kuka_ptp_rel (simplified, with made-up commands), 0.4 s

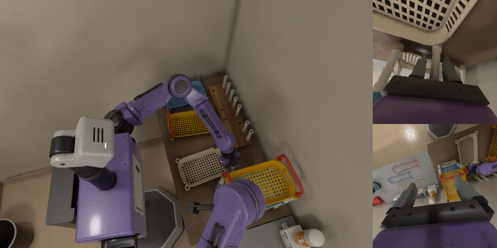R joints 155 36 67 90 16 -142 107, 390 -167 1399, 0 0 -100, 0 100 0, 94. L joints 109 25 37 93 -38 -22 -33, 552 78 911, 19 -46 -87, 92 38 0, 40. Torso joints 834. Base. Camera 292 -225 2051, 5 47 -88, 99 -15 -2

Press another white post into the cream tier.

R: PTP_REL {A1 0.12, A2 0.09, A3 0.00, A4 0.15, A5 0.05, A6 0.01, A7 0.07}
L: PTP_REL {A1 6.31, A2 1.39, A3 -0.10, A4 3.47, A5 2.11, A6 -3.52, A7 2.28}
